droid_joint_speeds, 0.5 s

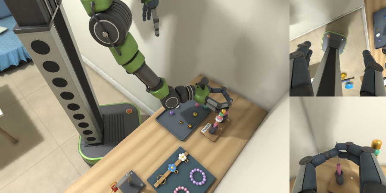R joints 17 8 31 152 -57 -76, 563 -367 136, 83 -56 5, -56 -83 1, 0, tips 0 -6 128, 12 3 129, -12 6 131. L joints -29 -19 125 31 -78 130, 319 23 255, 2 -2 -100, 18 -98 2, 126, tips 0 75 145, 12 -74 147, -12 -74 147. Torso joints 842. Base. Camera 202 -733 669, 6 64 -77, 99 -13 -3

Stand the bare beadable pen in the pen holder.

[0.00, 0.05, -0.11, 0.02, -0.05, -0.03, 1.00, 0.000, -0.006, 0.003, 0.000, 0.002, 0.002, 0.000, 0.006, 0.004, 0.00, 0.00, 0.00, 0.00, 0.00, 0.00, 0.00, 0.000, 0.000, 0.000, 0.000, 0.000, 0.000, 0.000, 0.000, 0.000, 0.000, 0.000, 0.000, 0.000]
